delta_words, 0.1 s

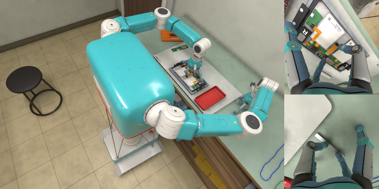R 627 870 458, 1 100 -1, 52 -1 -85, 30, tips 0 -20 122, 76 0 121, 0 23 123, -76 0 121. L 332 823 674, 1 100 1, -85 1 -53, 49, tips 0 31 123, 97 0 108, 0 -31 123, -92 0 112. Base. Camera 889, 2 85 52, 100 -3 0

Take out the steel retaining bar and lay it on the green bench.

R right 0 tipaway 0 close 14t500500499i515500491m500494497r485500491 L right 1 down 2 cw 1 open 1t500500500i500500500m500499500r496500496 B500500500
